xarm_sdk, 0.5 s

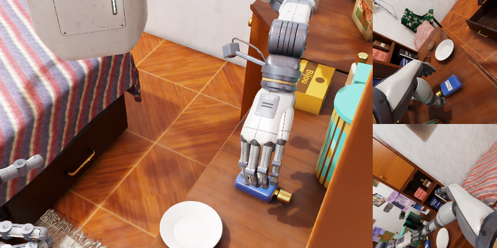R 552 -111 242, -3 100 2, 100 3 -2, 96, tips 15 -12 123, 21 106 124, 4 106 125, -13 107 122, -28 104 102. L 446 251 85, 15 14 -98, -71 71 0, 78, tips 15 0 125, 21 -94 126, 4 -93 125, -12 -94 121, -28 -95 107. Camera 927 -12 711, -69 17 -71, 24 97 0
right.set_servo_cartesian([552.3, -111.0, 241.7, -48.9, -88.5, -39.5])
right.set_gripper_position(850)
right.move_thumb(14.9, -12.0, 123.1)
right.move_index(21.1, 105.6, 124.2)
right.move_middle(3.9, 106.3, 125.3)
right.move_ring(-12.6, 106.7, 121.6)
right.move_little(-28.2, 104.3, 102.2)
left.set_servo_cartesian([446.0, 250.7, 84.9, -179.8, 11.9, -135.1])
left.set_gripper_position(691)
left.move_thumb(15.2, -0.5, 124.6)
left.move_index(21.0, -93.8, 125.6)
left.move_middle(4.2, -93.1, 125.1)
left.move_ring(-12.2, -94.2, 121.4)
left.move_little(-28.1, -94.8, 106.7)

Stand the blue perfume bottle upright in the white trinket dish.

right.set_servo_cartesian([552.3, -110.9, 241.6, -49.1, -88.5, -39.3])
left.set_servo_cartesian([448.5, 256.0, 62.5, -179.7, 11.9, -135.0])
left.move_thumb(15.3, -0.1, 124.5)
left.move_index(21.0, -93.6, 125.7)
left.move_ring(-12.2, -94.5, 121.5)
left.move_little(-28.1, -95.7, 106.8)
